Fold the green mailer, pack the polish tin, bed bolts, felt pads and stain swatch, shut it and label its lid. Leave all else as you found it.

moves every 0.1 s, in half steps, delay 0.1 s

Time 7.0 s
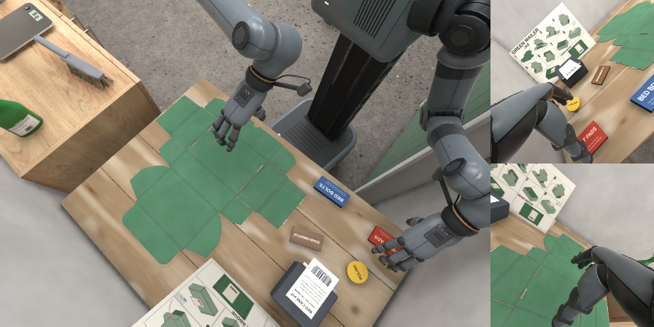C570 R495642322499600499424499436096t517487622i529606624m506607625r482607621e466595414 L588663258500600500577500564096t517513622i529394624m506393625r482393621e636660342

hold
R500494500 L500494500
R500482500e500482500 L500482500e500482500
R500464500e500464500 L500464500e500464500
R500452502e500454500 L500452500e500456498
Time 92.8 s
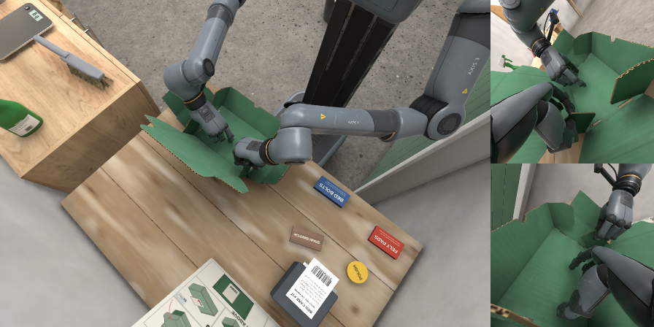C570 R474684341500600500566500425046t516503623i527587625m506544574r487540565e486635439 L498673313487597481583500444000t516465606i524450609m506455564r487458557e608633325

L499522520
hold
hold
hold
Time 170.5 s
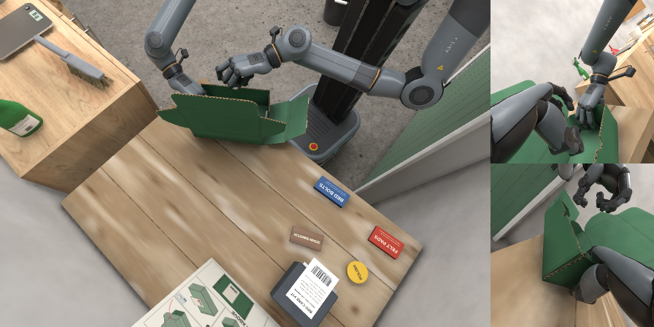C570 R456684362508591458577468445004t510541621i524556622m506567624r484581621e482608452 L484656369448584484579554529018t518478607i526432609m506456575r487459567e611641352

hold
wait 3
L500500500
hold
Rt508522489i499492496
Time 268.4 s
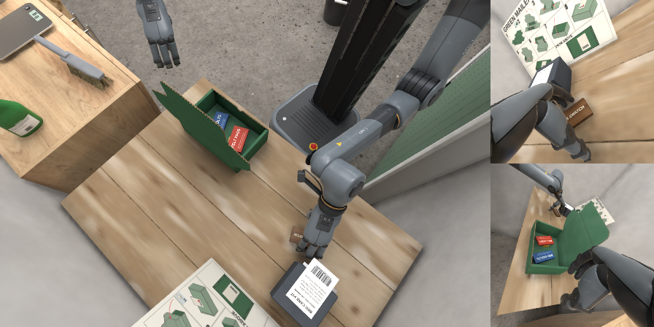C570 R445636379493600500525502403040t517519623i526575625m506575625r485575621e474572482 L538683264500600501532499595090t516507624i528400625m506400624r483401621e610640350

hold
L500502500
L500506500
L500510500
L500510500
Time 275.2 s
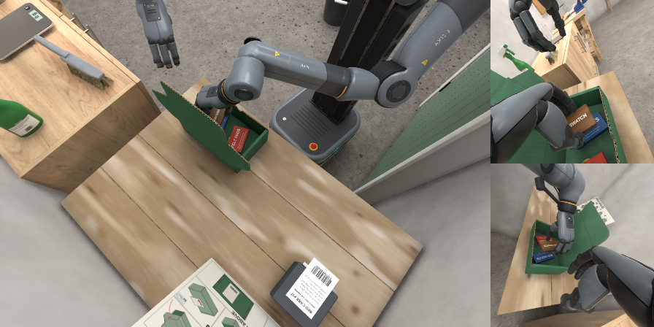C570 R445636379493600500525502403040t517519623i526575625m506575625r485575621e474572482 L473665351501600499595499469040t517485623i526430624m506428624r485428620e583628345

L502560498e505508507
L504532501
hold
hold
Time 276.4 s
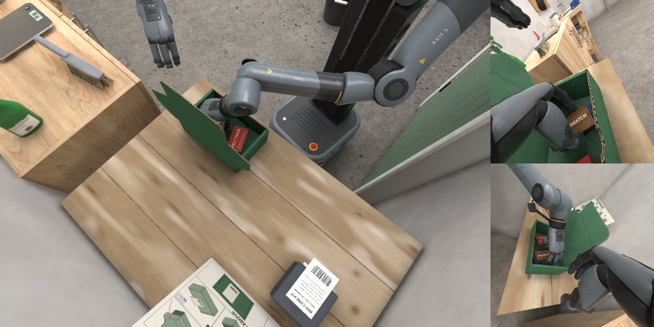C570 R445636379493600500525502403040t517519623i526575625m506575625r485575621e474572482 L472679352500600500595500468040t517485623i526430624m506428624r485428620e583629346

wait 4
Lt501482497i499511498m500506499r500501500
Lt500493499i500504499m500502499r500501500
Lt500501500i500499500m500499500r500499500
Lt500501500i500499500
Lt500501500i500498500m500498500r500498500
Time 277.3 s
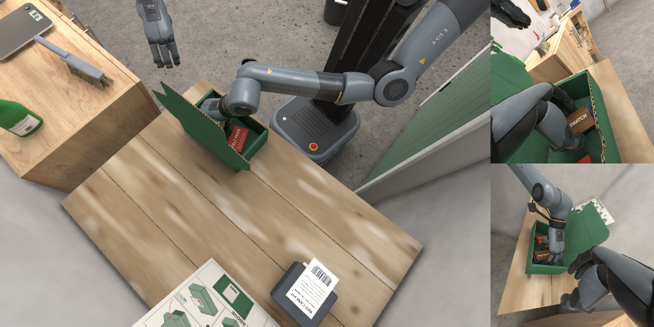C570 R445636379493600500525502403040t517519623i526575625m506575625r485575621e474572482 L472679352500600500595500468043t517487623i526428625m506427624r485428620e583629346

Lt500502500i500498500m500498500r500497500
Lt500504500i500495500m500495500r500495500
Lt500505500i501491500m500492500r499492500
Lt500502500
Lt500499500m500495500r500495500
hold
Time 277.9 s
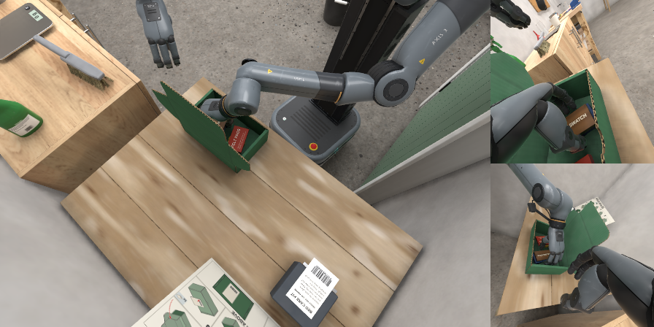C570 R445636379493600500525502403040t517519623i526575625m506575625r485575621e474572482 L472680351500600500595500468055t517491623i527420625m506420624r484420620e583629346

Li500499500
Lt500499500
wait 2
R495458493t500504500i500496500m500495500r500496500 L502456498t500495500i500505500m500504500r500504501
R490418486t500505500i500495500r500495500 L505412495t500494500m500505500r500505501
R491400479500504500500t500501500i500498500m500499500 L514394490i500505500
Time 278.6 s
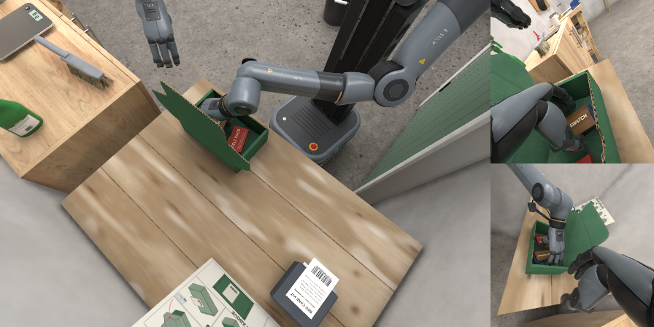C570 R444633378493600500525502403039t517519623i526575625m506574625r485575621e474571482 L472676351500600500595500468054t517489623i527418625m506418624r484418621e584628346

R498408469500510498500t501507499i500497499m500498499 L525406483502504498500t500496500i500505500m500505500r500505500
R507424449500524498500t500501500i500499500m500499500 L547440468502512498500t500496500m500504500
R518442430500538498500t500504500i500497500m500498500e495470461 L572472450500518498500t500498500i500501500m500501500
R530462417501548496500t501508498i500495499m500496499e495476451 L585492439500520498500t500491499i500505499m500502500
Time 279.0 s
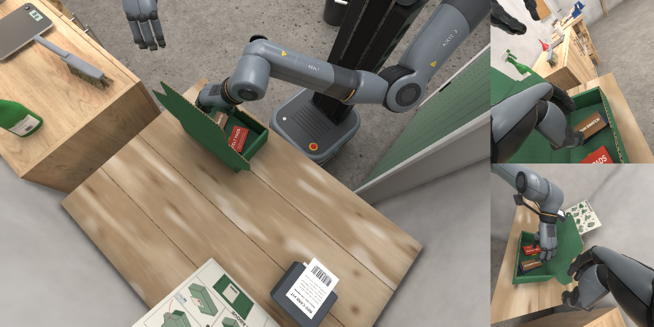C570 R443613372494600500516501401029t517525623i526570624m506570624r485570621e473566477 L478657348500600500593500464042t517483623i526425625m506424624r485424621e587626339

R537474410501556496500t500499500i500500501m500501500 L590496438502522500500t500500501i500501500m500500501r500501500
R539484409501558496500i500501500m500501500 L589502440502522500500t500494500i500504500m500502500
R537484408500556498500i500503501 L583512445500522498500t500503500i500498500m500501500
R535486410500556498500 L558546462500516498500
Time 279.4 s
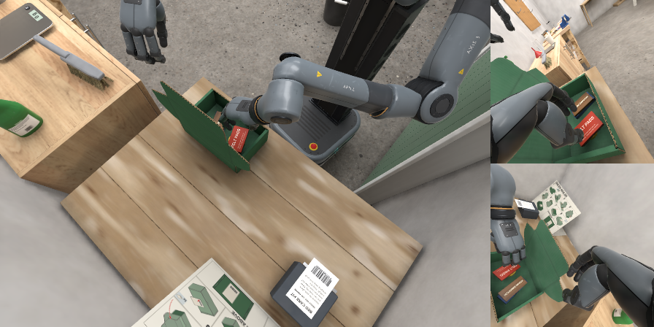C570 R451607353498600503476502403026t517526623i526569625m506570624r485570621e472562464 L497656335499600500587501450036t517479624i526428624m506425625r485426621e603626332

R535486412499556496500 L531578478500508498500t500503500i500498500
R529490427498546498500 L513580492
R520494448500534500500e517492436 L504558499
R510496475500518500500e511492465 L502530502
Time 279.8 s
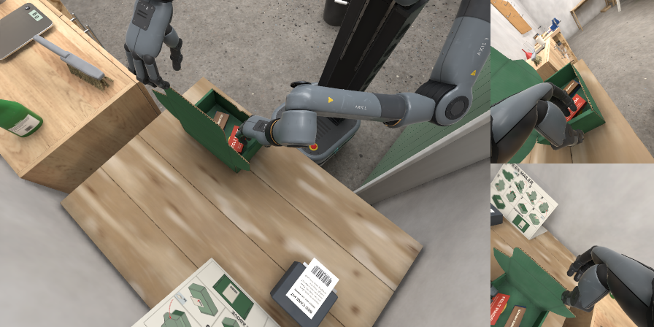C570 R458604334502600503441503419030t517524623i526570625m506570624r485570621e475561445 L505669329500600500583500444038t517480623i526426624m506426624r485426621e610628332

R505498495e504498488
Re500500502 L500500502500500500500
hold
Lt500497500i500502500m500503500r500503500
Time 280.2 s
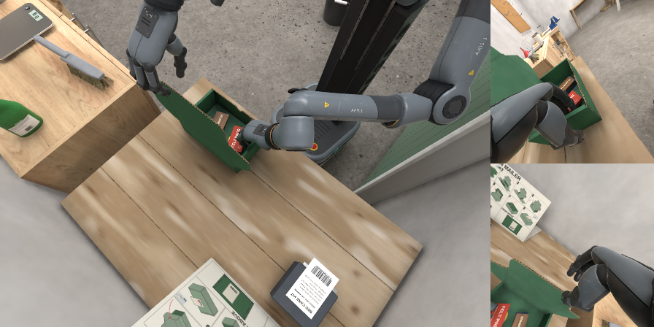C570 R459603331502600503435503424030t517524623i526570625m506570624r485570621e476560440 L505673329500600500582500443038t517481624i526426624m506426624r485426621e610628333

Lt500495500i500504500m500505500r500505500
Lt500495500r500506500
Lt500496500i500504500m500505500r500506500
Lt500496500i500504500m500505500r501506500
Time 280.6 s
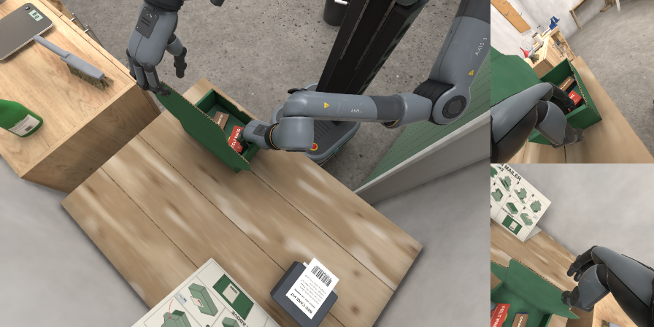C570 R459603331502600503435503424030t517524623i526570625m506570624r485570621e476560441 L505673329500600500582500443030t517477624i526429624m506430624r485430621e610628333

Lt500496500i500504500m500505500r500506500
Lt500496500i500504500m500505500r501506500
Lt500496500i500504500m500505500r500503500
Lt500496500i500504500m500505500r500500499
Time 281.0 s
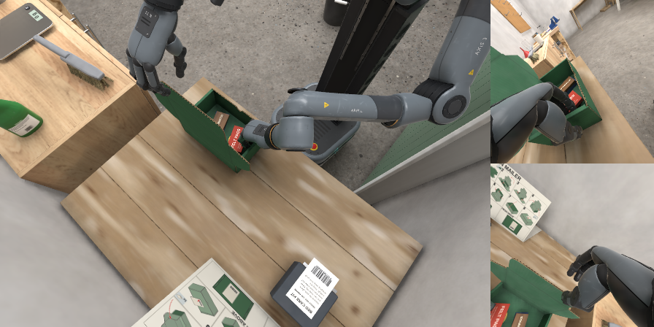C570 R459603331502600503435503424030t517524623i526570625m506570624r485570621e476560441 L505673329500600500582500443021t517472624i525434624m506436625r486436622e610628333

Lt500496500i500504500m500505500
Lt500496500i500504500m500501500
Lt500495500i500504500m500499500
Lt500495500i500504500
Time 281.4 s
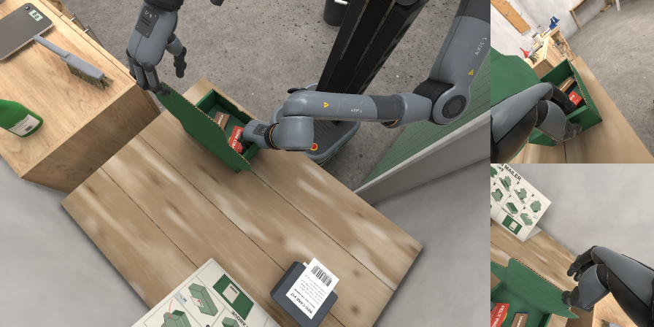C570 R459603331502600503435503424030t517524623i526570625m506570624r485570621e476560441 L505673329500600500582500443012t517468624i525439624m506440625r486436621e609628333

Lt500495500i500505500
Lt500501500i500503500
Lt501492497i500504498m500504498
Lt502483493i499508496m500506497r500501500
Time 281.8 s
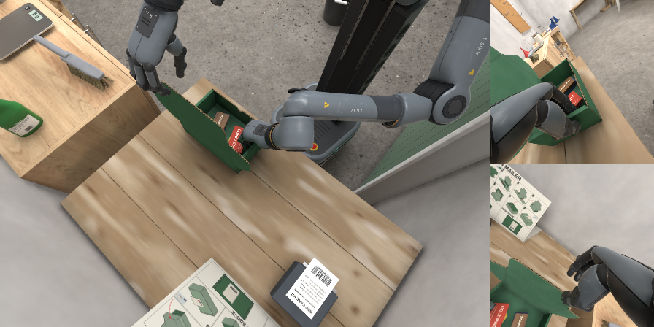C570 R459603331502600503435503424030t517524623i526570625m506570624r485570621e476560441 L505673329500600500582500443008t517465624i525442625m506438625r486436621e610628333

Lt503476490i499512495m500508497r500502499
L500498500t503478491
Lt503480492r500502499
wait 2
R500506502500506500500 L497498493500506500500r500501500
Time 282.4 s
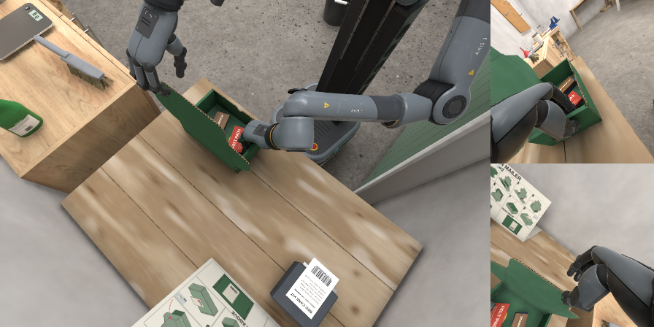C570 R459603331502600503435503424030t517524623i526570625m506570624r485570621e476560440 L505673329500600500582500443005t517462623i524443624m506440624r486437620e610628333

R501512506500512500500 L493498489500512500500
R501516506500514500500 L492500487500514500500
R499516506500514500500 L492500487500514500500
R501516506500514500500 L492498487500514500500
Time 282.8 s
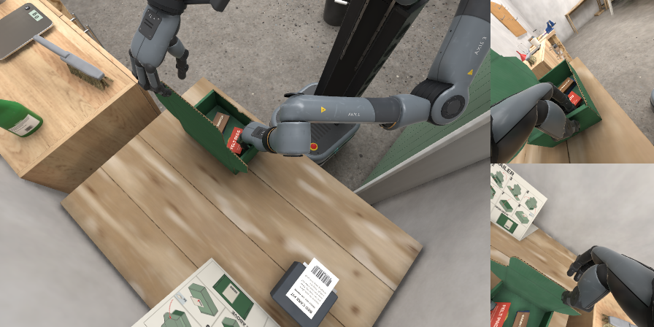C570 R459605332502600502430503429030t517524623i526570625m506570624r485570621e476561441 L504673327500600500578500438005t517462623i524442624m506440624r486437620e607627332

R501514506500512500500 L492498489500512500500
R501508504500508500500 L495498493500508500500
hold
R500500502
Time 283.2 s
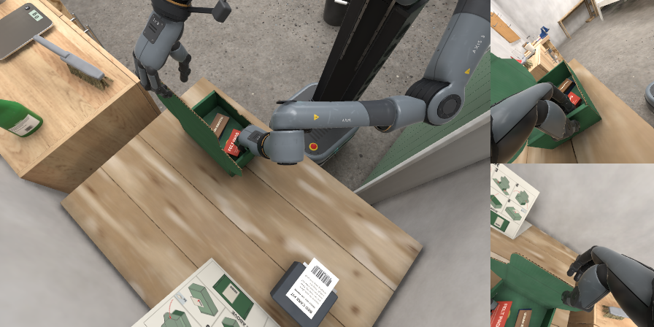C570 R459608333502600502424503435030t517524623i526570625m506570624r485570621e476562440 L503673325500600501573500431005t517462623i524442624m506441624r486438620e603624330

hold
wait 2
R504500499 L506500501500504500500t503474488i499515493m500507497r500502500
R510500497 L510500499500510500500t503473488i499516493
R513498496 L513498496500512500500i499517493m500508497r500502500
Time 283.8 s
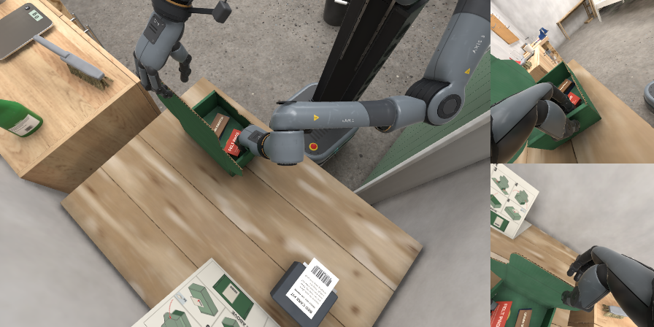C570 R460608333503600502424503435030t517524623i526570625m506570624r485570621e476562440 L503673325500600501571500430004t517462623i525442624m506441624r486439620e603624330

R513498496 L513498496500510500500r500502499
R511500495 L512498498500510500500
R510500497 L512500500500512500500
L508498499i498519492r500501500
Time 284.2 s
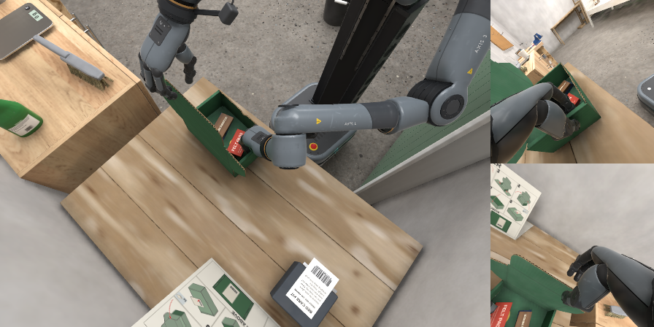C570 R462608332503600502424503435030t517524623i526570625m506570624r485570621e476562439 L506673324500600501565500424004t517461623i525441625m506441624r486440620e603624330

hold
R502498500
hold
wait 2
Re498516498
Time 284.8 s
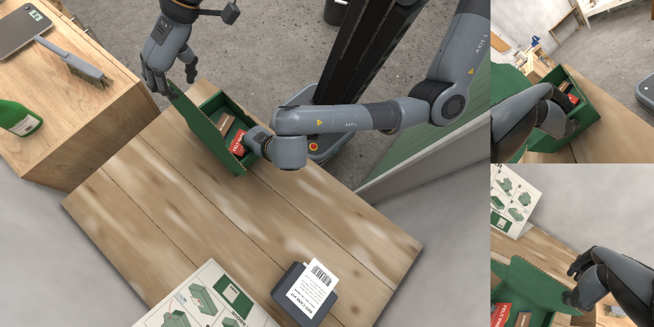C570 R463608332503600502424503435030t517524623i526570625m506570624r485570621e476562439 L506673324500600501564500423004t517461623i525441625m506441624r486441620e604623329

R502500500e499546496
R500502500e501572492 Le498504500
Re506586489
Re512580484
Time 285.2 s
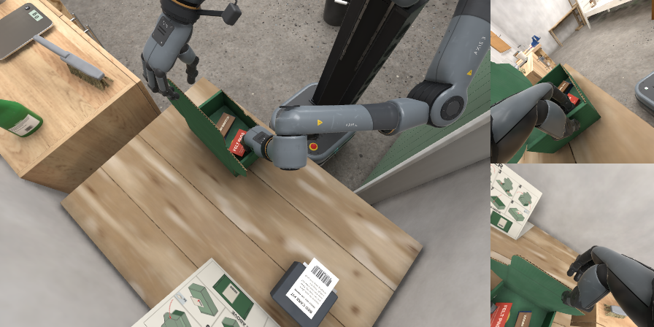C570 R463608332503600502424503435030t517524623i526570625m506570624r485570621e476571438 L507673324500600501564500423004t517462623i525441625m506441624r486441620e604624329

Re519582479
Re526576475
R502500500e533572470
Re539568467
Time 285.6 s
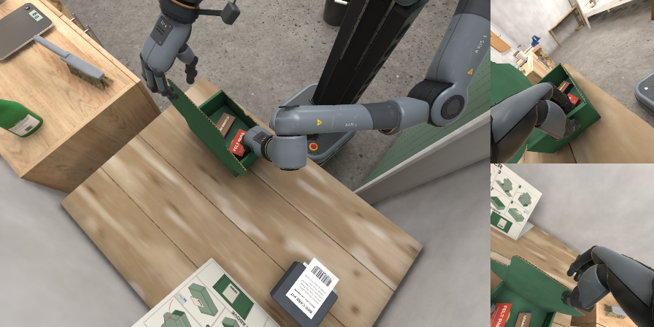C570 R463608332503600502424503436030t517524623i526570625m506570624r485570621e480588434 L506673324500600501564500423004t517462623i525441625m506441624r486441620e604624329

Re546564464 Lr500502500
R500500500e550556463
Re554550461
Re540532471
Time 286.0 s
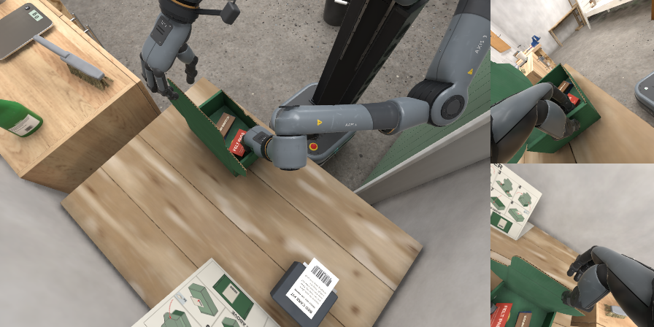C570 R463608332503600502424504436030t517524623i526570625m506570624r485570621e489602427 L506673324500600501564500423004t517462623i525441625m506441624r486441620e604624329

hold
hold
Lt502474488r500503499
hold
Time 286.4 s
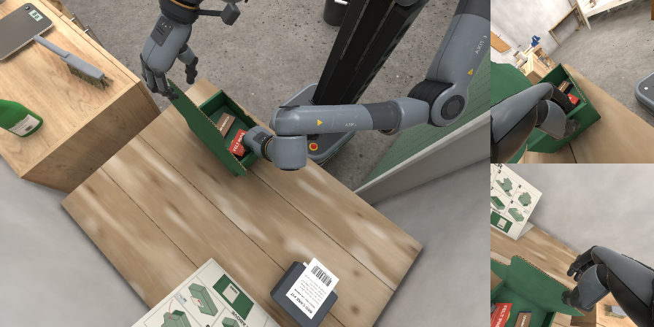C570 R463608332503600502423504436030t517524623i526570625m506570624r485570621e495606423 L506673324500600501564500423004t517462623i525442625m506441624r486441620e604624329

L500500500
L500504500
R500500500 L500508502
L500512502
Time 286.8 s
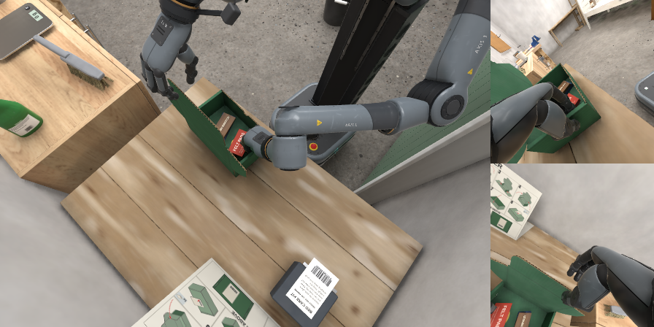C570 R463608332503600502423504436030t517524623i526570625m506570624r485570621e494606423 L506673324500600501564501423004t517462623i525442625m506441624r486442620e603624329

L502514500
L502514500
hold
hold
R499520496500498500500
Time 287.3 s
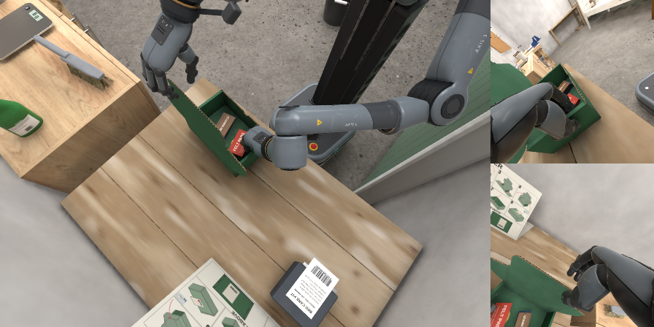C570 R463608332503600502424503436030t517524623i526570625m506570624r485570621e495606423 L506673324499600500564501423004t517462623i525442624m506442624r486442620e603624329

R499538494500496500500
R499546494500494500500
R499542494500494500500
R499526496
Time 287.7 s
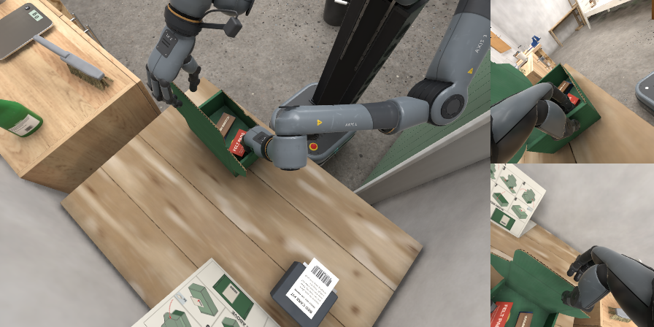C570 R463615331502600502426503433030t517524623i526570625m506570624r485570621e495609425 L506673324499600500564501423004t517462623i525442624m506442624r486442620e603624329

R500510498
hold
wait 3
R496502497
R494502497
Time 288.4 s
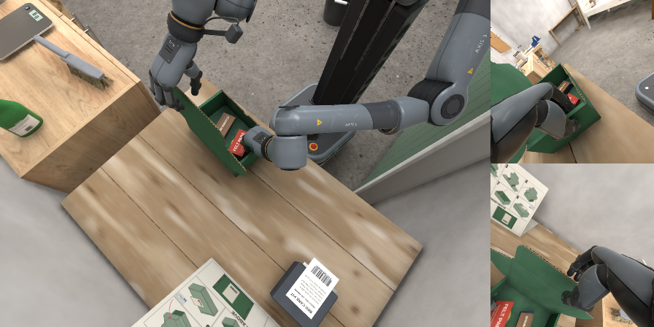C570 R463617331502600502426503433030t517524623i526570625m506570624r485570621e496610425 L506673324499600500564501423004t517462623i525442624m506442624r486442620e603624329

hold
hold
hold
Rt500504500i499494499m500495500r500495500
hold
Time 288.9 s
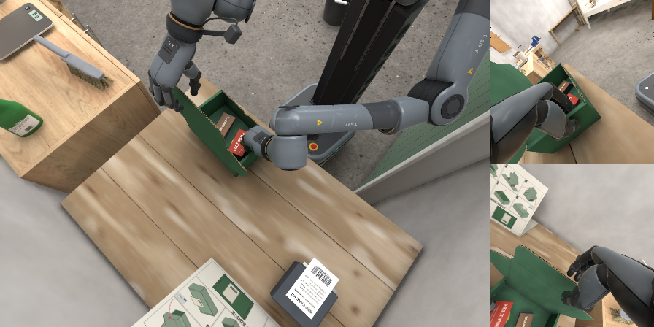C570 R463617331502600502426503433030t517524623i526570625m506570624r485570621e496610425 L506673324499600500564501423004t517462623i525442624m506442624r486442620e603624329

Rt500504500i499495500
Rt500504500i500496500m500495500r500495500
Rm500495500
Rt500503500i500495500r500495500
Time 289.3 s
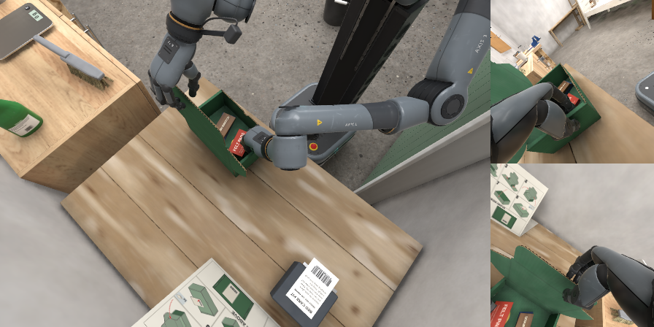C570 R463617331502600502426503433017t517529623i525563624m506563624r486563621e496610425 L506673324499600500564501423004t517462623i525442624m506442624r486442620e603624329

Rt500503500m500495500r500495500 Lt501475489m500506498r500503499
Rt500503500i500496500m500495500r500495500
Rt500503500i500495500m500495500r500495500
Rt500504500i500495500m500495500r500495500
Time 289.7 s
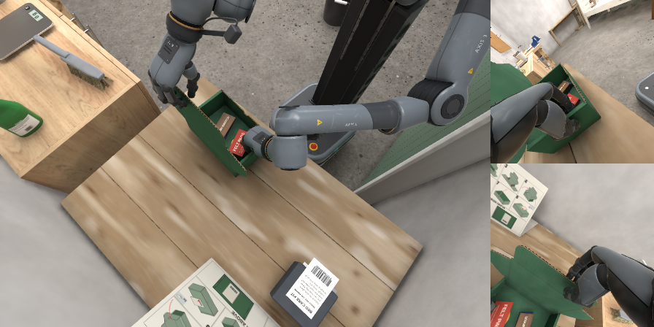C570 R463617331502600502426503433008t517533623i525558625m506557625r486557621e496610425 L506673324499600500564501423004t517462623i525442624m506442624r486442620e603624329

Ri500495500m500495500r500495500
Rt500504500i500495500m500496500r500495500
Rt500504500m500497500
Rt500501500i500499500m500499500r500497500
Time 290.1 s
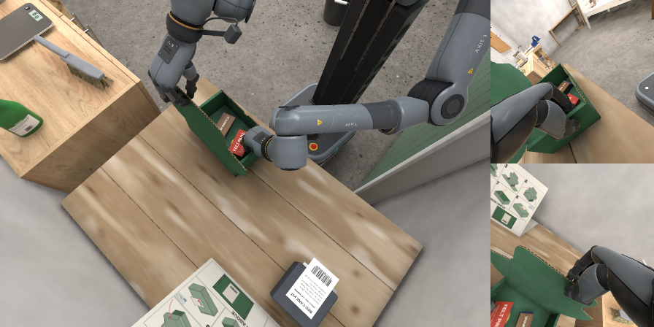C570 R463617331502600502426503433001t517535624i524553625m506553625r487553621e496610425 L506673324499600500564501423004t517462623i525442624m506442624r486442620e603624329

Rt501507498i500497498m500498499r500497499
Rt501514495i499493497m500496498
Rt502518493i499491496m500495497r500497499
hold
Ri499491496m500494497
Rt502517494r500496498
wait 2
R507504507486500516500
R518506517471502530500
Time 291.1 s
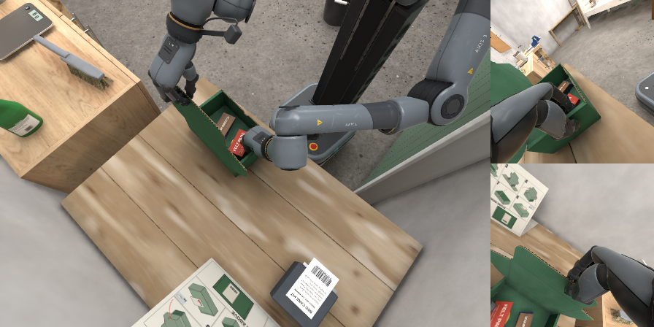C570 R463618331502600502426503432000t517537623i524551624m506552624r487551621e496610425 L506673324499600500564501423004t517462623i525442624m506442624r486442620e603624329

R523510522467502536500
R521514521466500538500
R520520519466500538500
R518524519467502536500
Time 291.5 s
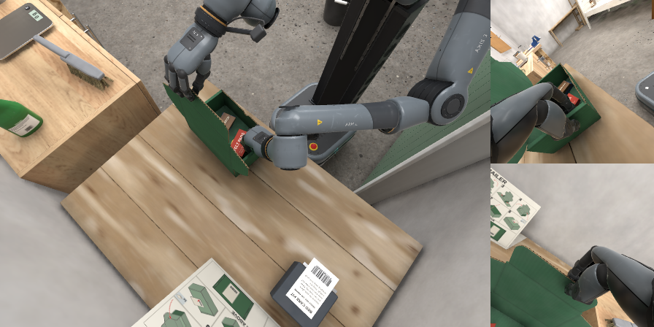C570 R467618334477595479430469436000t517537623i524551624m506552624r487552621e498623439 L506673324499600500564501423004t517462623i525442624m506442624r486442620e603624329

R516530516467502536500
R512536514467500536500
R505542509467500536500i499490496r500496498e525530562 L500516500
R496548501467502536500e521522548
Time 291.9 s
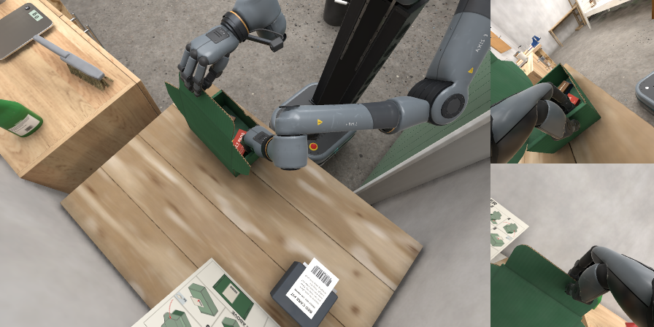C570 R470619338452576456444435449000t517539623i524553624m506553625r487554622e503633454 L506673324499600500564501423004t517462623i525442624m506442625r486442620e603624329

R491554495467502536500e517516535
R487560492469500534500e507506521
R487560492469500536500e491494507 L500518500
R487556494467500536500r500496498
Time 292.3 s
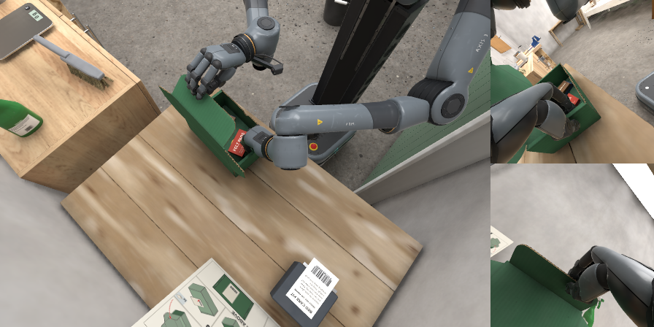C570 R470624337435547441465412468000t517540622i524554625m506554625r487554622e506636462 L506673324499600500564501423004t517462623i525442624m506442625r486442620e603624330

R489550494474500529500
R489542494481500520500 L502516500
R491530495
R492516497498500502500t502516494m500493497r500498499 Li498519491r500504498
